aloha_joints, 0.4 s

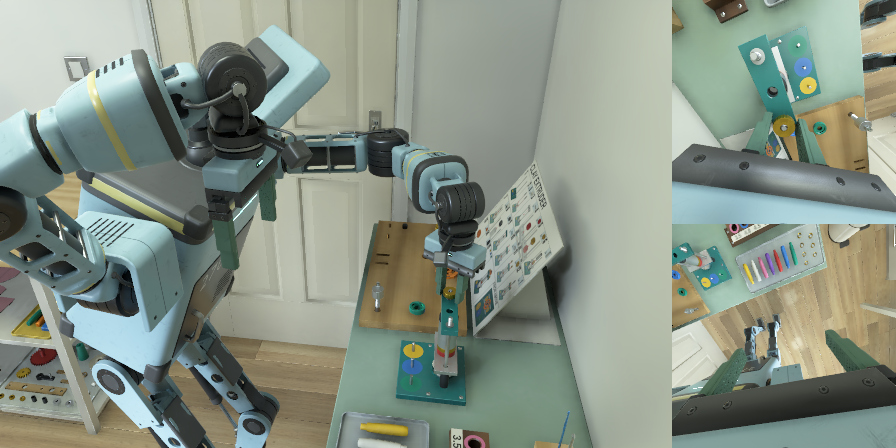R joints 22 141 38 100 149 -103 37, 328 -281 509, 0 0 -100, 0 -100 0, 110. L joints 116 17 -87 75 -88 95 -57, 568 80 190, 0 0 -100, -91 42 0, 33. Torso joints 438. Base. Camera 633 -846 904, -27 81 -52, 95 30 -2
[2.025, 0.304, -1.514, 1.310, -1.538, 1.655, -0.999, 0.30, 0.381, 2.467, 0.665, 1.751, 2.598, -1.794, 0.643, 1.00, 0.438, 0.000, 0.000, 0.000]

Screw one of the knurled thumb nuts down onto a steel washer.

[2.040, 0.308, -1.538, 1.314, -1.519, 1.636, -0.096, 0.30, 0.381, 2.467, 0.665, 1.751, 2.598, -1.794, 0.643, 1.00, 0.438, 0.000, 0.000, 0.000]
